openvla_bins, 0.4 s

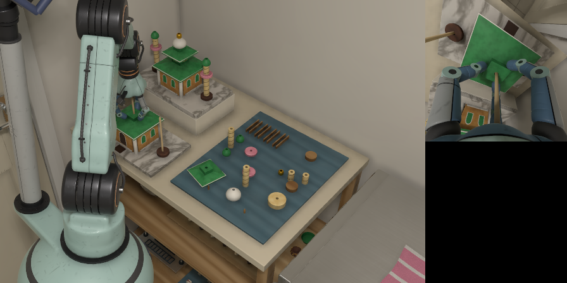R -244 -89 1672, 0 73 68, -75 -45 48, 43, tips 0 -28 146, 27 15 146, -26 15 147. Base. Camera 1180, 0 -74 -67

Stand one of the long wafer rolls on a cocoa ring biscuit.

164 118 103 128 128 128 88 128 126 128 129 128 128 127 128 128 128 128 128
